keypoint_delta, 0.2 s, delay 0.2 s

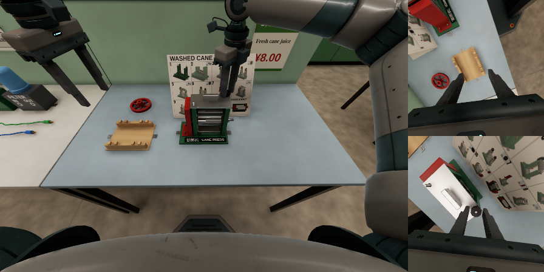R 92 322 468, 0 100 1, 72 -1 70, 37. L -331 249 349, 0 100 0, -26 0 -97, 69. Base. Head 0 52. Camera 1379, 0 80 61, 100 0 0

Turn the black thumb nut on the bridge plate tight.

R500500500529499524470500477 L500500500 B500500500
